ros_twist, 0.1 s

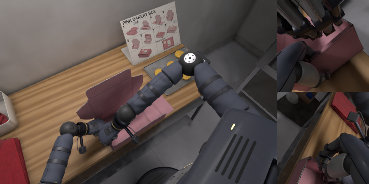R 411 135 911, 8 -2 -100, 4 100 -2, 0, tips 12 41 123, 22 51 125, 4 52 125, -13 51 122, -27 53 109. L 493 143 828, 0 -10 -99, 8 99 -10, 7, tips 15 -35 124, 21 -57 126, 4 -57 125, -12 -54 122, -27 -54 109. Base. Camera 132 154 1728, 45 -29 -84, -54 -84 0

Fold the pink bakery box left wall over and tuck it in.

right_twist: {linear: {x: -0.006, y: -0.041, z: 0.062}, angular: {x: 0.00, y: 0.00, z: -0.04}}
right_gripper: {position: 0.000}
right_thumb: {thumb_x: -0.010, thumb_y: -0.038, thumb_z: 0.010}
right_index: {index_x: -0.003, index_y: 0.039, index_z: 0.006}
right_middle: {middle_x: 0.000, middle_y: 0.037, middle_z: 0.006}
right_ring: {ring_x: 0.000, ring_y: 0.041, ring_z: 0.005}
right_little: {little_x: -0.005, little_y: 0.040, little_z: 0.005}
left_twist: {linear: {x: 0.000, y: 0.000, z: 0.000}, angular: {x: 0.00, y: 0.00, z: -0.04}}
left_gripper: {position: 0.000}
left_thumb: {thumb_x: 0.006, thumb_y: -0.069, thumb_z: -0.029}
left_index: {index_x: -0.003, index_y: 0.041, index_z: -0.016}
left_middle: {middle_x: 0.005, middle_y: 0.019, middle_z: -0.009}
left_ring: {ring_x: 0.000, ring_y: 0.000, ring_z: 0.000}
left_little: {little_x: 0.000, little_y: 0.000, little_z: 0.000}
cmd_vel: {linear: {x: 0.000, y: 0.000}, angular: {z: 0.00}}
